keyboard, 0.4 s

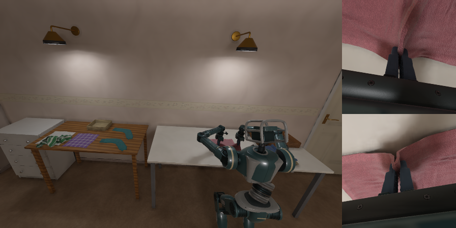R 804 937 1344, 0 100 1, 5 1 -100, 6. L 573 943 1334, 0 100 0, 5 0 -100, 5. Base. Camera 1790, 1 40 92, 100 -3 0

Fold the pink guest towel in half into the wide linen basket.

R> d1 r47 s2 i1 e1 L> r47 w1 i1 x5
